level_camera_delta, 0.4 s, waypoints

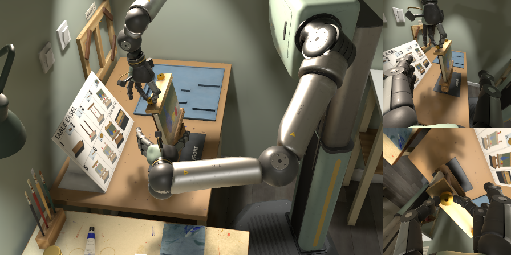R -171 909 1202, 19 98 -3, -75 16 64, 22, tips 0 -22 144, 23 78 145, 0 18 146, -23 79 144. L -112 893 984, -5 15 99, 100 1 5, 126, tips 0 76 145, 23 -74 147, 0 -74 147, -23 -74 147. Base. Camera 1249, -2 66 75, 100 3 0

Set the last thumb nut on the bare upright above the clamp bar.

R500504500500500500485t500517494i500500500m500475489r500499500 L500500500500500500500 B500500500
